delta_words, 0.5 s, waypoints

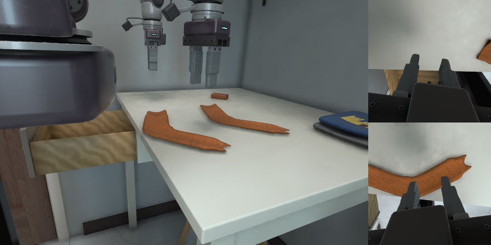R 46 61 498, 0 100 1, 67 0 -74, 37. L -114 58 811, -1 100 0, 24 0 -97, 34. Base. Camera 975, 1 32 95, 100 -3 0

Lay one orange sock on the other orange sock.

R right 38 down 74 near 79 ccw 21 L right 36 down 80 near 157 cw 11 B500500500
